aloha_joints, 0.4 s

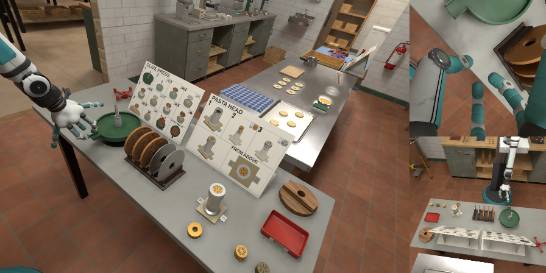R joints 4 48 108 -2 -1 90, 655 -43 177, 42 -3 -91, -4 -100 1, 32, tips 0 -24 146, 113 -37 129, 14 19 147, -14 19 147, -113 -36 129. Torso joints 924. Base. Camera 347 -721 739, 68 37 -63, 57 -81 14
[0.073, 0.839, 1.882, -0.028, -0.019, 1.565, 0.20, 0.000, -0.024, 0.146, 0.113, -0.037, 0.129, 0.014, 0.019, 0.147, -0.014, 0.019, 0.147, -0.113, -0.036, 0.129, 0.924, 0.000, 0.000, 0.000]

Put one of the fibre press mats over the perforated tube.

[0.146, 0.895, 1.830, -0.409, -0.139, 1.886, 0.20, 0.000, -0.024, 0.146, 0.113, -0.037, 0.129, 0.014, 0.019, 0.146, -0.014, 0.020, 0.146, -0.113, -0.037, 0.129, 0.924, 0.000, 0.000, 0.000]
